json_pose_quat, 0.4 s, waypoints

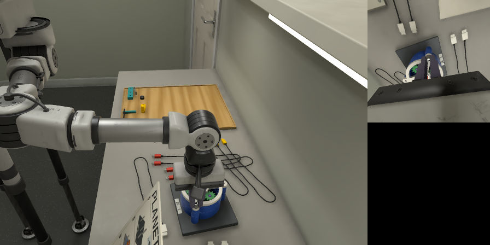R 678 -393 94, 0 -1 -100, -100 -2 0, 9. Base. Camera 587 -802 641, 11 80 -59, 99 -12 2
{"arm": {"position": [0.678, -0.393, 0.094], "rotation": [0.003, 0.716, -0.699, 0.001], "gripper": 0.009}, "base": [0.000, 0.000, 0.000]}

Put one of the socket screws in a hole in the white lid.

{"arm": {"position": [0.679, -0.393, 0.094], "rotation": [0.004, 0.755, -0.656, 0.004], "gripper": 0.024}}
